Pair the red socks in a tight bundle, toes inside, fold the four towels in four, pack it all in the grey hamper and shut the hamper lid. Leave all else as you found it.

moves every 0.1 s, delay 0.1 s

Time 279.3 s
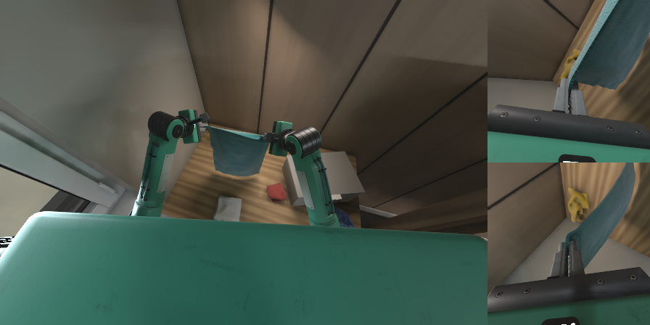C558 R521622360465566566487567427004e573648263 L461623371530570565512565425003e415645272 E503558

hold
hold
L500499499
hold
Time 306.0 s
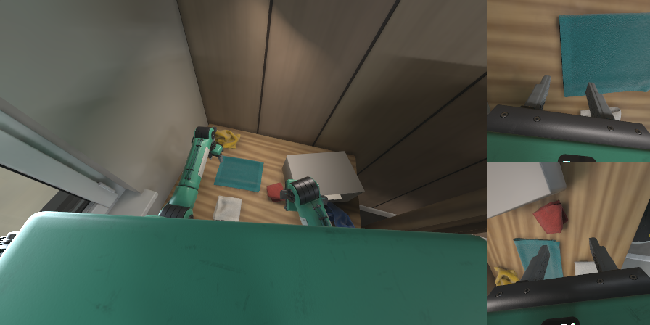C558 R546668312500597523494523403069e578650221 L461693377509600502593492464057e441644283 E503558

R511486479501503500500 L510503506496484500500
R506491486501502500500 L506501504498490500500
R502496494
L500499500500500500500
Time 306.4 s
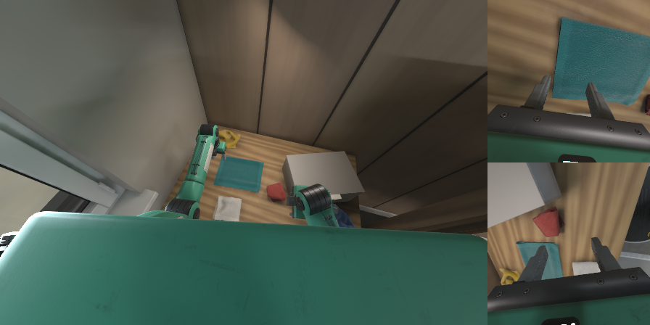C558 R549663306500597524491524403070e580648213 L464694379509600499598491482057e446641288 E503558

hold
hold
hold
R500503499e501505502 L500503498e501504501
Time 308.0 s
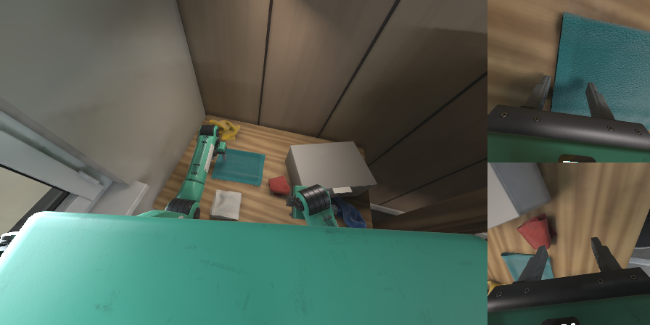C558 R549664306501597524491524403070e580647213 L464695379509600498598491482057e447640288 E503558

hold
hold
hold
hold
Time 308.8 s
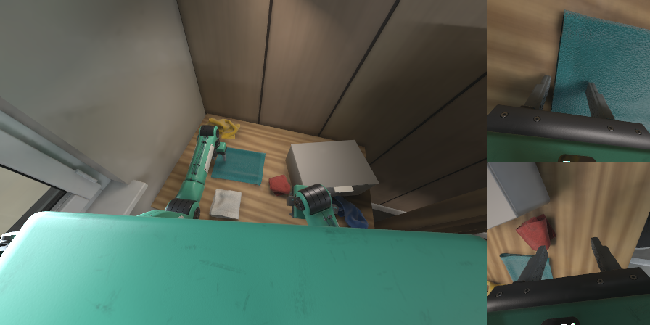C558 R549663306501597524491524403070e580648214 L464697379509600498598491482057e447641288 E503558

L500506499
hold
hold
hold
L501501499
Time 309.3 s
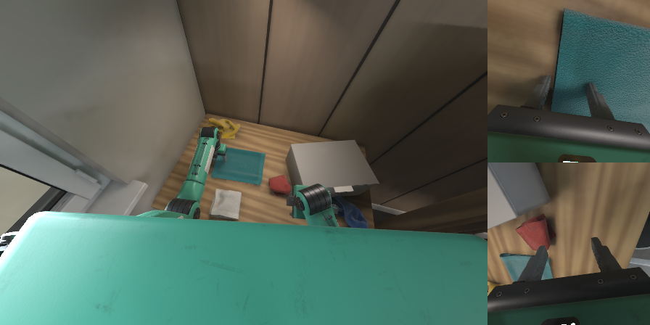C558 R549663306501597524491524403070e580648214 L465699379509600498598491482057e447641288 E503558

L501501499500500500492
L503501499
L503500499500500500483
L504500498
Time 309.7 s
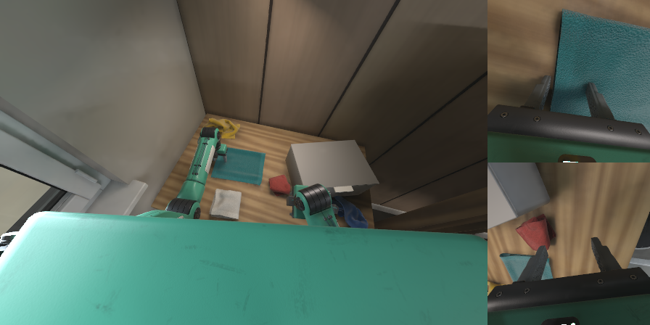C558 R549663306501597524491524403070e580648214 L465699379509600498598491482057e447641288 E503558

L504500498500500500475
L503501498
L503501498500500500490
L504501498
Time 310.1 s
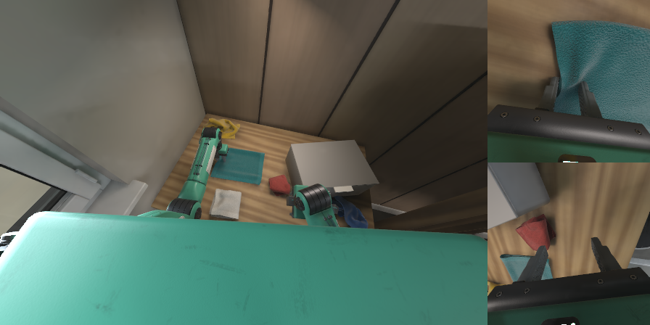C558 R549663306501597524491524403070e580648214 L467699379509600498598491482023e448641288 E503558

L503501498500500500490
L504502498500500500490
L503502498500500501493
L504502498500500500493
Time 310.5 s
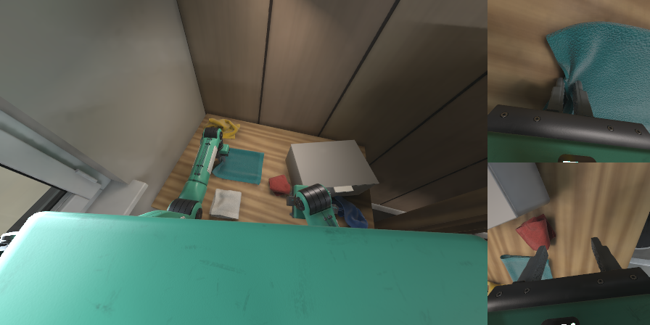C558 R549663306501597524491524403070e580648214 L469699379509600499598491482011e449641288 E503558

L503504498500500500495
L502504497499500500495
hold
hold
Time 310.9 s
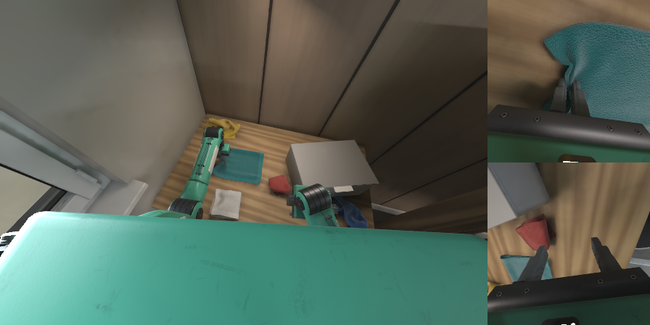C558 R549663306501597524491524403070e580648214 L469699379508600499598491482008e449641288 E503558

L500499497499500499500
L501493496499500498500
L502489497499500497500
L502486498
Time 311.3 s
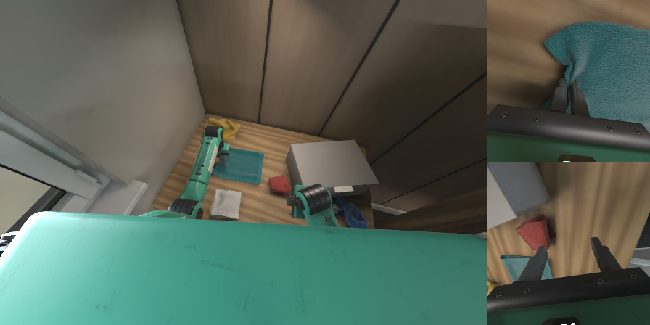C558 R549663306501597524491524403070e580648214 L470697378510599498598490482007e449641288 E503558

L502484499500500498500
L502485498500500497500
L501490498
hold
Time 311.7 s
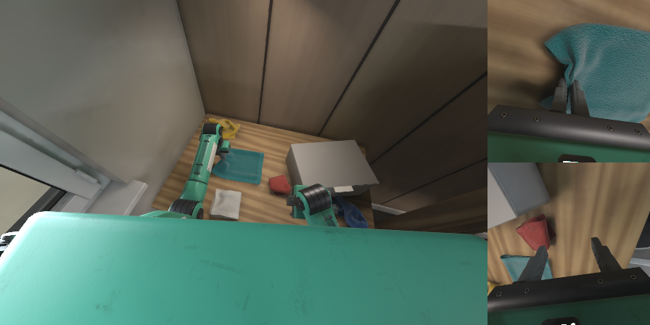C558 R549663306501597524491524403070e580648214 L471691378514599498597486482007e450641288 E503558

hold
hold
hold
L503491499500499502500
L507484498501499505500
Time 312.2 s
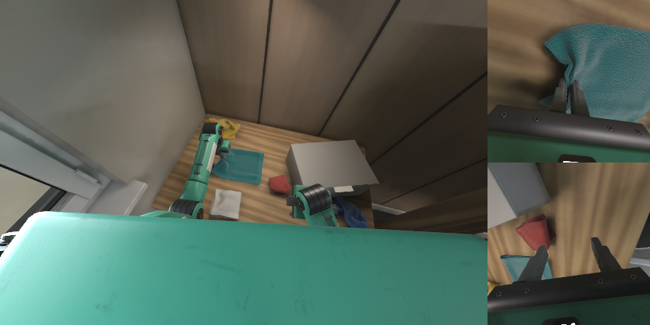C558 R549663306501597524491524403070e580648214 L471691378513599497597486482007e450641287 E503558

L510480498501500506500
L510482496501500506500
L513482497502500507500
L514484496502500509500
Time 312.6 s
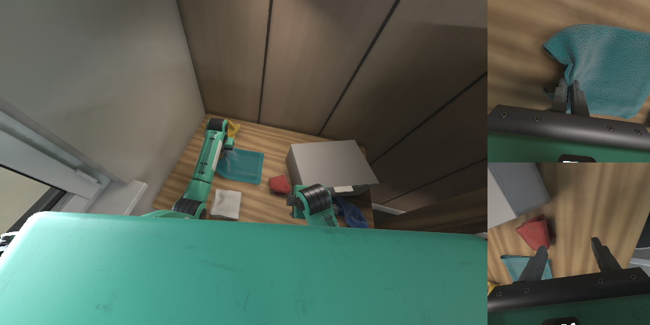C558 R549663306501597524491524403070e580648214 L475683377505600499598495482007e452640288 E503558

L517484496502500511500
L518486495502500512500
L520489495502500512500
L520493495502500512500e509495507
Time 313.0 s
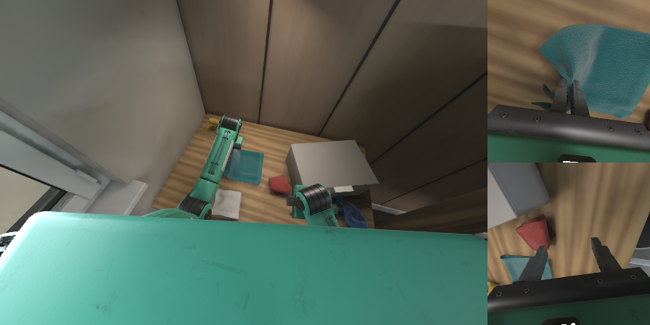C558 R549663306501597524491524403070e580648214 L482677376489599502598511482007e457639288 E503558

L519497495502500512500e504494509
L519499495502500511500e505494509
L519499495502500510500e506492510
L519499495502500509500e505492511
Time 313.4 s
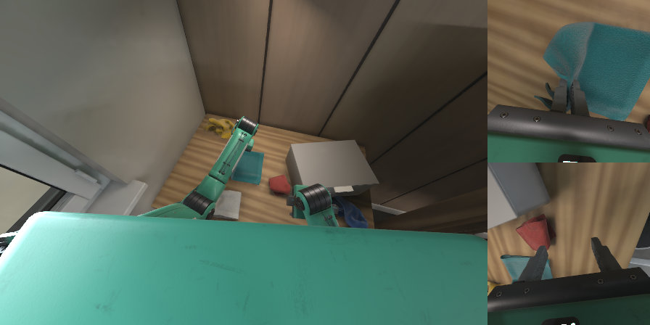C558 R549663306501597524491524403070e580648214 L491676374473596505595527482007e460637291 E503558

L512498497501500506500e503494509
L504500498e501497504
hold
hold
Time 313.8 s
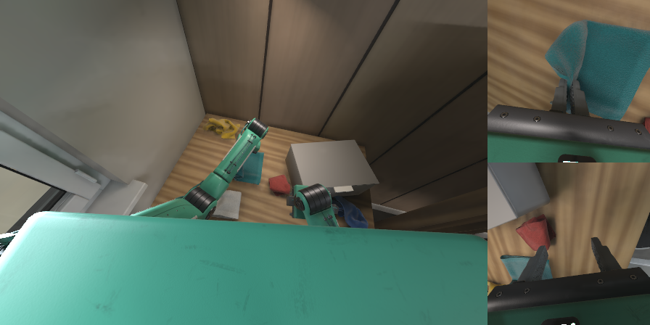C558 R549663306501597524491524403070e580648214 L495676373466594506592534483007e461635294 E503558

hold
hold
L499499499
hold
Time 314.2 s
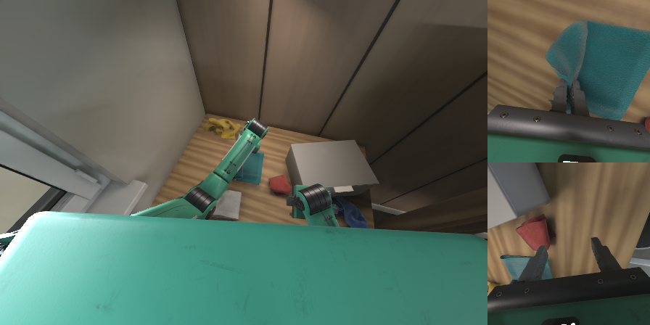C558 R549663306501597524491524403070e580648214 L495676373467594506593534483007e461635294 E503558

hold
hold
L499499498501500501500
hold
L499499499
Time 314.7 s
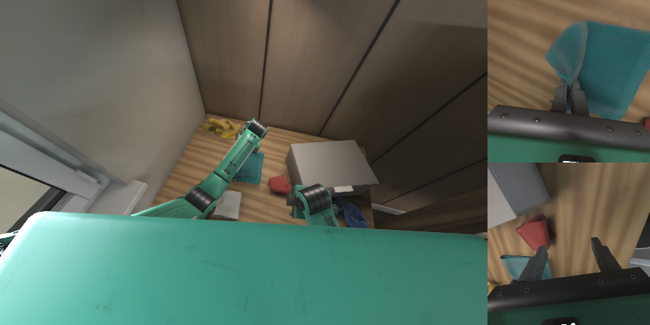C558 R549663306501597524491524403070e580648214 L495676373467594506592534483007e461635294 E503558

hold
hold
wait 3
Le494498506
Le482495515
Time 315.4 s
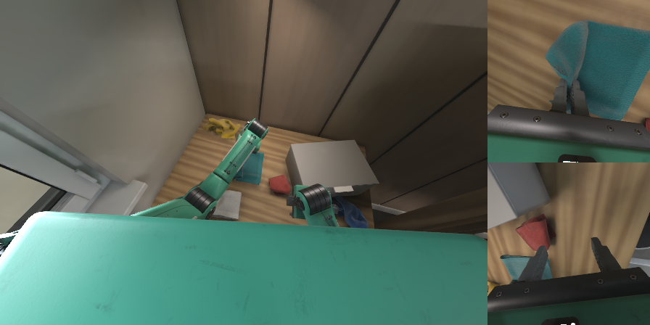C558 R549663306501597524491524403070e580648214 L495676373466594506592534483007e461635294 E503558

Le473492522
Le471489525
L499499499e472486525
Le474484526
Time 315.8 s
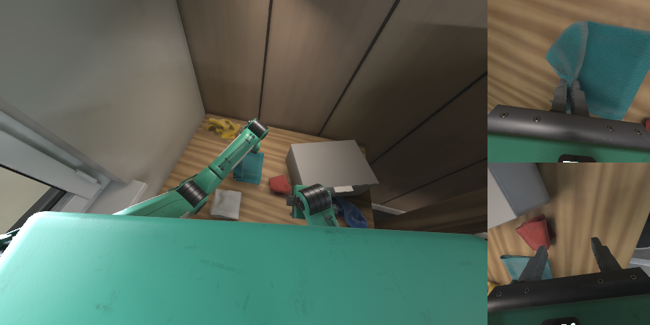C558 R549663306501597524491524403070e580648214 L495676373466594507592535483007e451633301 E503558

Le476481526
Le478479526
L500499499e481476525
Le483475525
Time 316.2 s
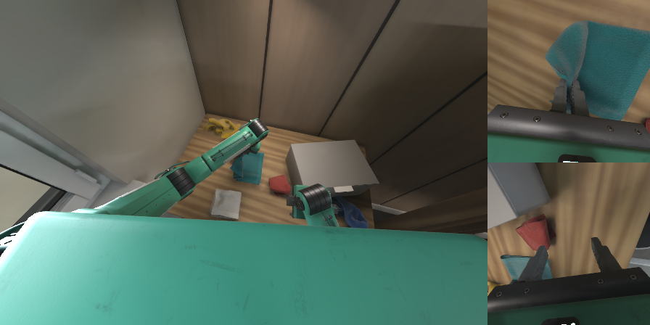C558 R549663306501597524491524403070e580648214 L495676373466594507592535483007e441625311 E503558

Le485472525
L500499498499500500500e488471524
L507503497499500503500e504474520
L517509495501499508500e528484511
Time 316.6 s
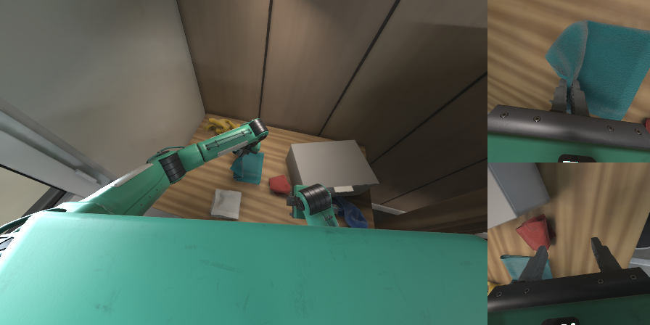C558 R549663306501597524491524403070e580648213 L495676373466594507592535483007e435615321 E503558

L524513494502500511500
L525515494502500511500
L522518495502500510500
L519520495502500509500
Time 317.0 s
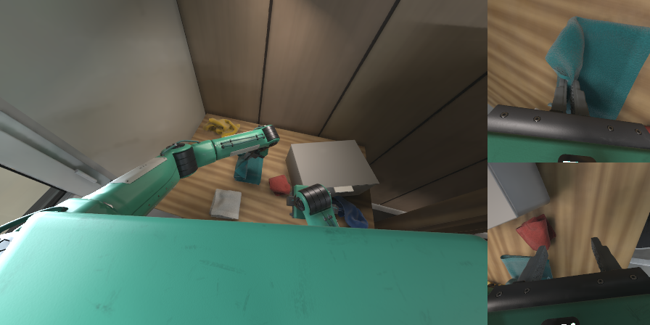C558 R549663306501597524491524403070e580648213 L503681372454588508587547484007e449611323 E503558

L515519496502500507500
L512518496501500505500
L509516497501500504500
L506515497501501504500
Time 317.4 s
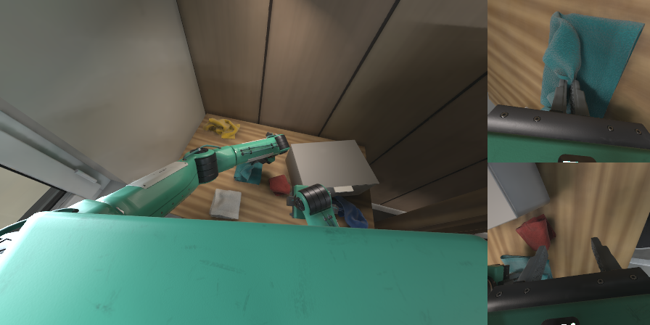C558 R549663306501597524491524403070e580648213 L510690370445583509582556485007e466611318 E503558

L502510498
hold
L498500500
hold
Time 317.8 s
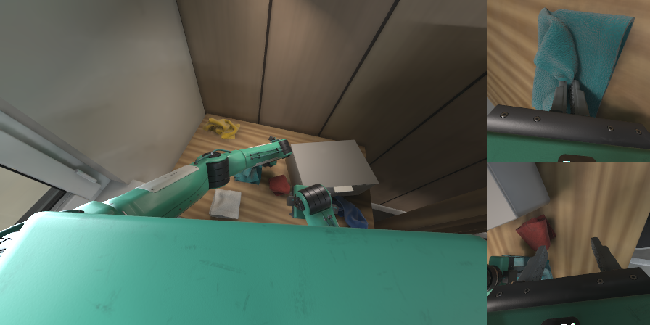C558 R549663306501597524491524403070e580648214 L512694370442581511579559485007e474611315 E503558

hold
hold
hold
L494498500500500500510
L490497501500500500528
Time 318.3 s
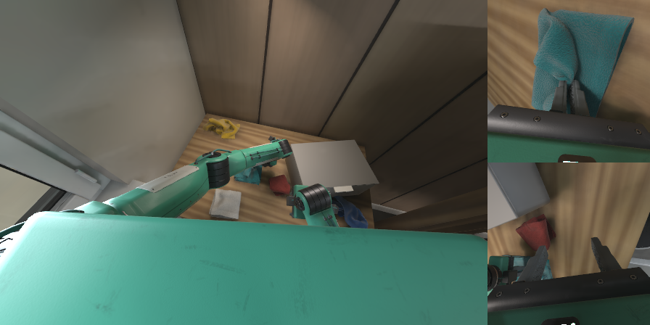C558 R549663306501597524491524403070e580648214 L512694370442581511579559485007e475611315 E503558

L490495501
L495492500500500499505
L502488498
L509485497
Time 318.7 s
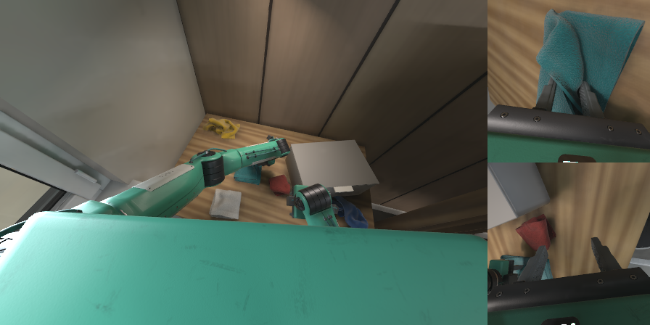C558 R549663306501597524491524403070e580648213 L509693371442581511580559485036e470611316 E503558

L511481496500500498500
L508478497499500496503
L502478498498500490500e473496514
L498478499497499485503e462498514
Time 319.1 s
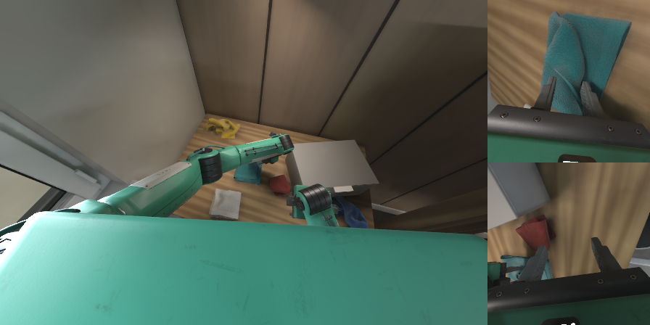C558 R549663306500597524491524403070e580648214 L513686370445583510581556485039e467610318 E503558

L493477501497499483500
L491476501497500483500
L487476501497500483500
L485476501497500484500
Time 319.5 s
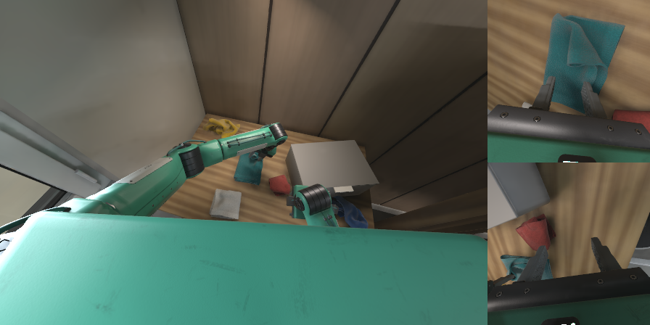C558 R549663306501597524491524403070e580648213 L512677370465593507592536483042e450610323 E503558

L488484501498500490500
L495493500499500496503
L500499499
hold
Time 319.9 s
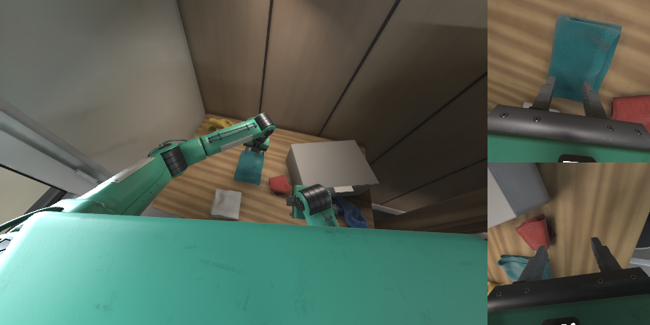C558 R549663306501597524491524403070e581648213 L508670371480598504596521482042e438611323 E503558

hold
hold
hold
Le505512492
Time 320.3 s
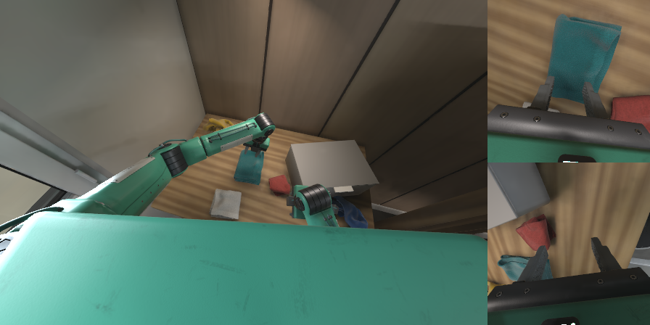C558 R549663306501597524491524403070e580648213 L508670371479598504596521483045e438611323 E503558

Le511523482
Le516529476
L500500499e519526475
Le521524475
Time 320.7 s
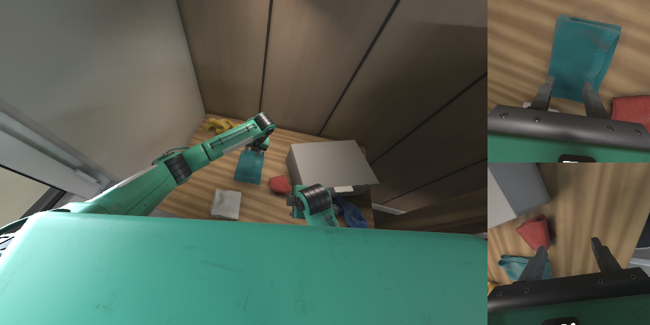C558 R549663306501597524491524403070e580648213 L508670371480598503596521483045e441618317 E503558

L499499500e523521475
Le525519474
Le527516474
L500500499501500500500e529513475
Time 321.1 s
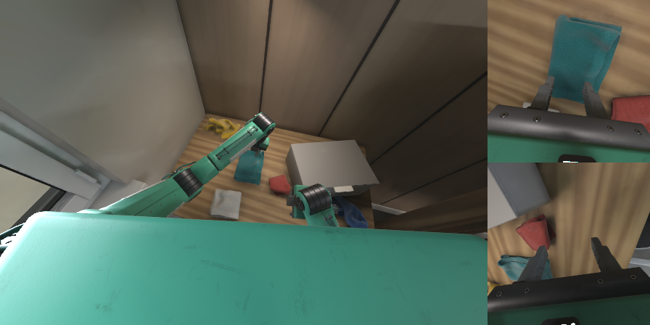C558 R549663306501597524491524403070e580648214 L508670371480598503596520483045e450628307 E503558

Le524509480
L499499499
hold
hold
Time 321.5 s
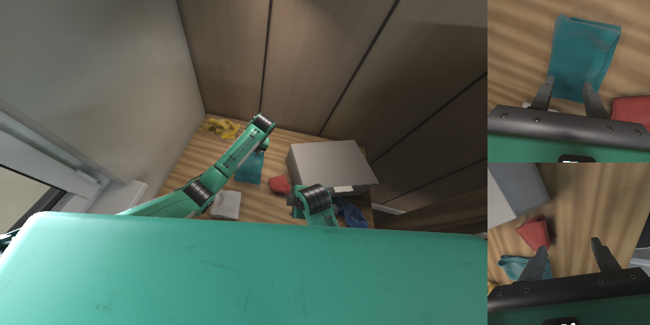C558 R549663306501597524491524403070e580648214 L508670371480598503596520483045e459632299 E503558

hold
R485502501499501500503 L485495509503504496500
R470505503497502501504 L472491518506507492500
R461506505496502501500 L463490523507509490500
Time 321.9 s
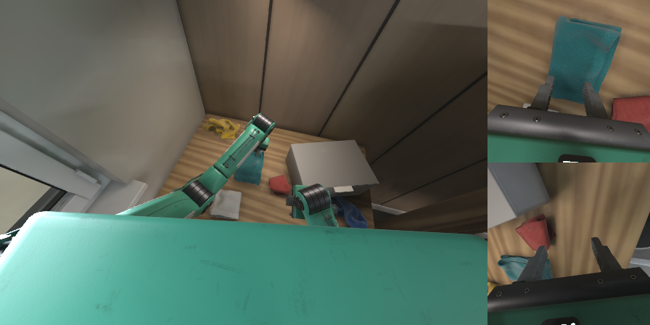C558 R547663306500597524490524403073e578649214 L506670372481598505596519481045e456632299 E503558

R461506505496502500500e473506519 L465491522507509490500
R465507504496502500500e476505517 L470492521507509490500
R467508503496502500500e475504515 L476493519507509490500
R467509503496501501500e474503514 L480495518506509491500
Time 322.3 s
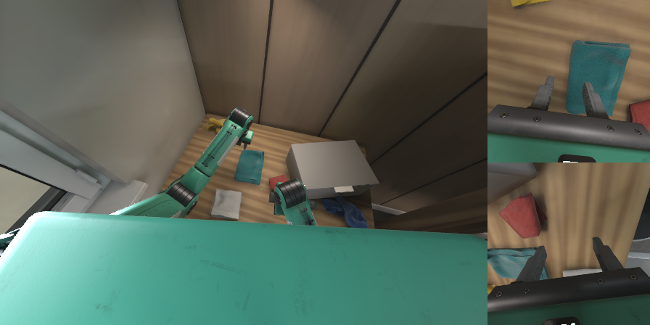C558 R533667308501598518487518402074e568651221 L493667381497599516595508470045e443635298 E503558

R467509504496501501503e475501513 L482497518506509493500
R466509504497501501500e475500513 L484498519505509495500
R465509504497501500500e475500513 L487498519504508497497
R466511504497501500500e475499513 L488499519503508498500
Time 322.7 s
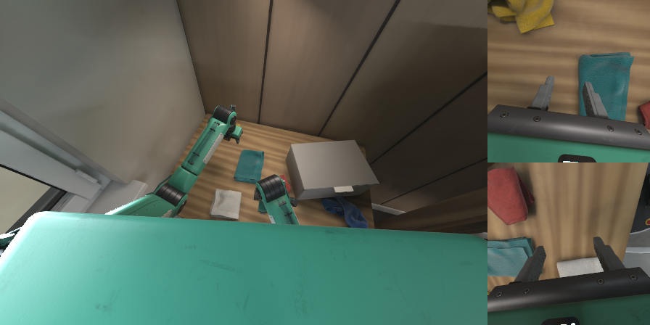C558 R519671310500599512485512402077e557652226 L485665390510597524591501458045e434635299 E503558

R466511505497501500500e475498513 L490498519503509498500
R467511505497501501500e476497513 L490499518503509498500
R468511503496501501500e484498517 L491498517503508498500
R471512503496501501500e494500521 L493498514503508498500
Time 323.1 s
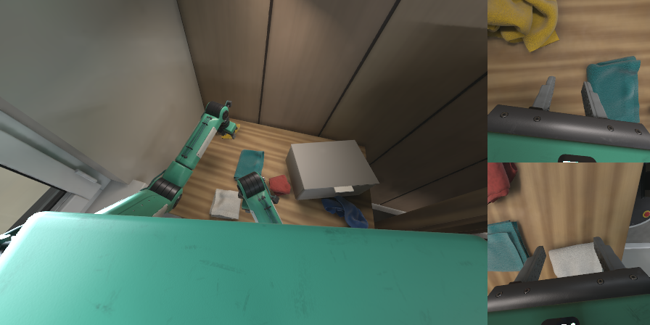C558 R504675312501600507484507402077e547651231 L480665398516595526585500447042e430632302 E503558

R475512503497501500500e499500523 L495498512503508498497
R480512502497501500500e497499518 L496499509504508498500
R484512501497501501500e499499515 L497499505503508498500
R488513500498500501500e505501514 L499499501502505498500
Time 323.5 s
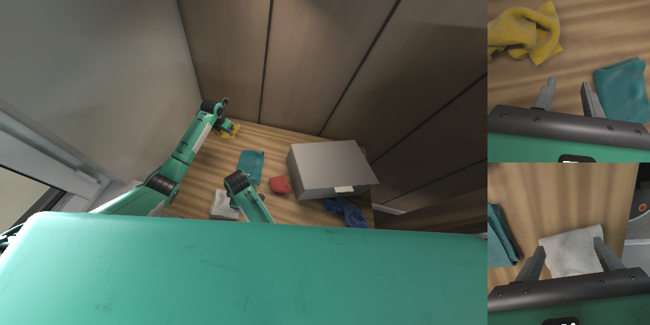C558 R494681313501600502482502402077e545651238 L477665403522594528578500438039e428630304 E503558

R491513501e505501511 L501498500501502499500
R494514500e501500505
R494514500
R495514500
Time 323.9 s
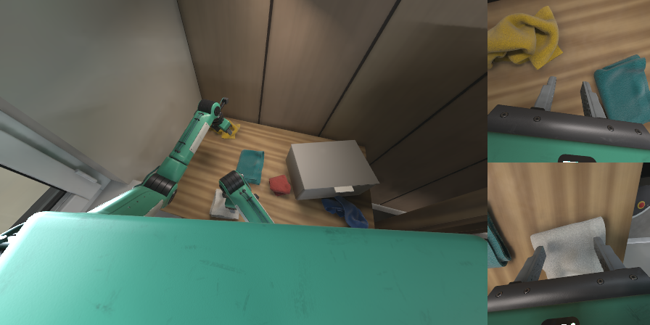C558 R489687314501600500482500402077e546651242 L477665404525593528575500434039e427630304 E503558

R495514500
R497514499
R499513499
R500508499
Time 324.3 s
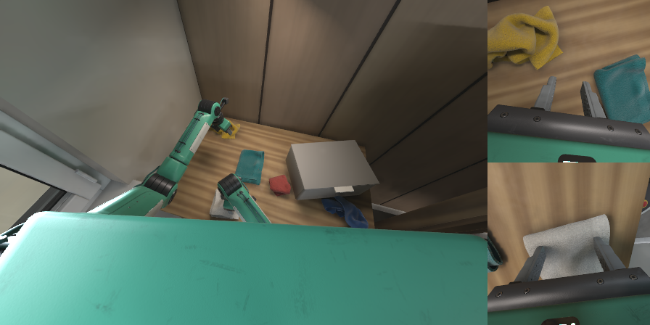C558 R487693314500600500482500402077e545651242 L477665404525593528575500434039e427630305 E503558

R500503499500500500497
R500501499500500500496
R501501499500500500509
hold
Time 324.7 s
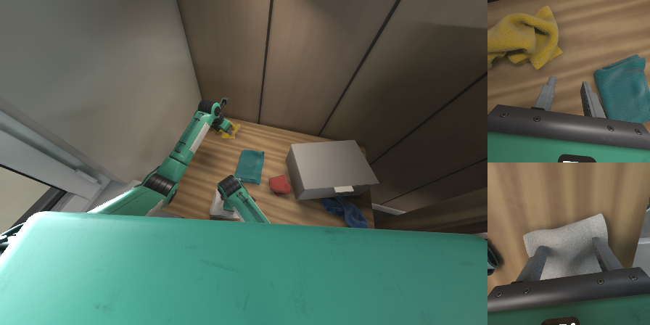C558 R487695314500600500482500402073e544651242 L477665404525593528575500434039e427630305 E503558

hold
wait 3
L502499499
hold
hold
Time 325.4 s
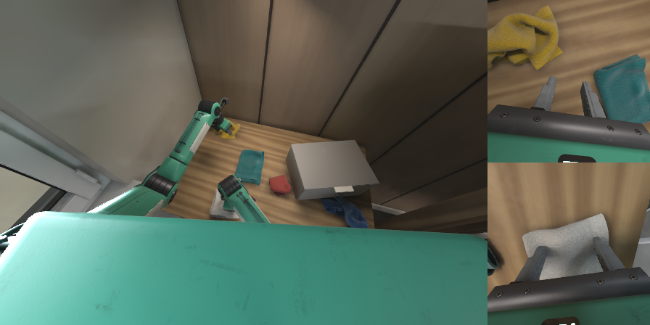C558 R487695314500600500482500402075e545651242 L477665404525593528575500434039e427630305 E503558

hold
R501502499
R501503499
R504502498
R508502497
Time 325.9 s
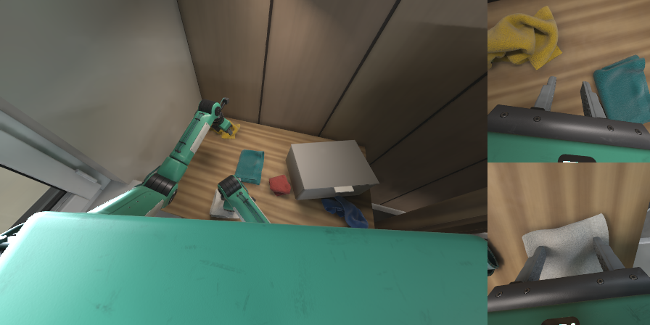C558 R487695314500600500482500402075e545651242 L478665404525593528575500434039e427630305 E503558

R515502495
R522502494500500500500e518503494
R530502492e524503491 L501498498
R534502491e526503489
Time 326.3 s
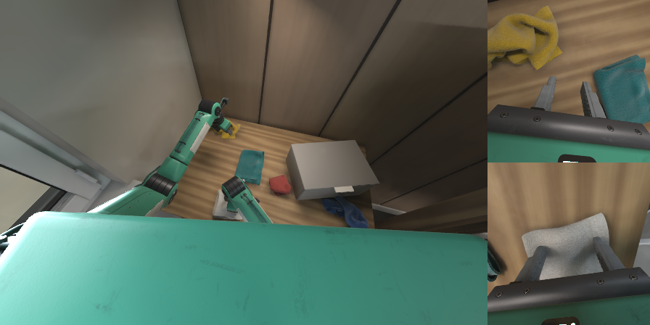C558 R492695313500600500482500402076e549652240 L478665404525593528575500434039e427630305 E503558

R538502490
R540502489
R542502489
R542502489e531499485
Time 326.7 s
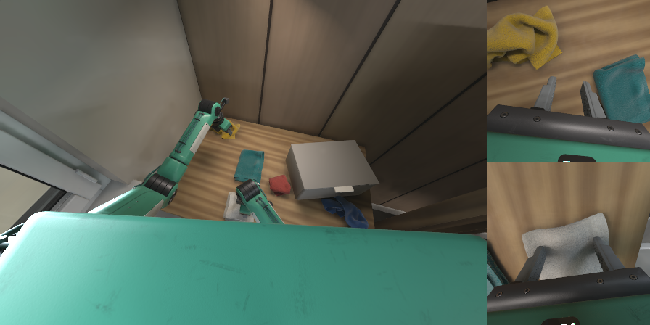C558 R505695310499600500482500402076e559653234 L477665404525593528575500434039e427630305 E503558

R542502489e531498486
R540502489e530498486
R537502489
R535502490
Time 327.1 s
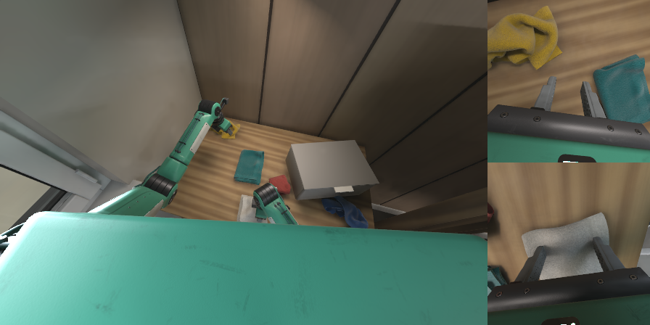C558 R521695306499600500482500402076e571652228 L477665404525593528575500434039e427630305 E503558

R534502490
R533502490
R532502490e524493489
R532502490e525493489
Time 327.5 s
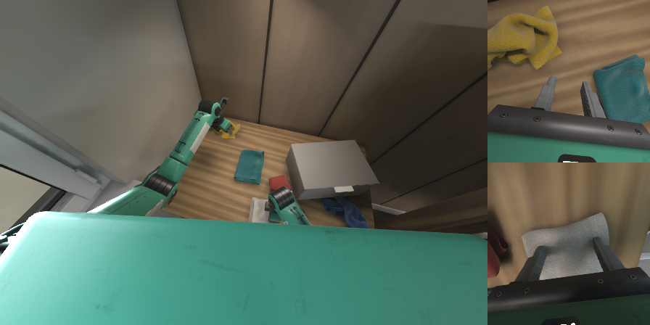C558 R535695303500600500482500402076e580650222 L477665404525593528575500434039e427630305 E503558

R532502490
R532502490
R532502490
R532502490
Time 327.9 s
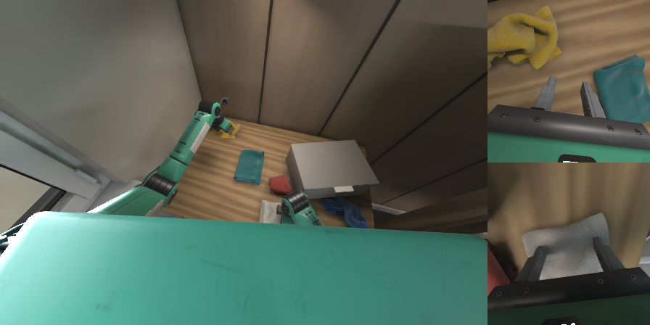C558 R547695300500600500482500402076e590647217 L477665404525593528575500434039e427630305 E503558

R532502490
R532502490e523488489
R532502490e523487489
R532502489e522487489
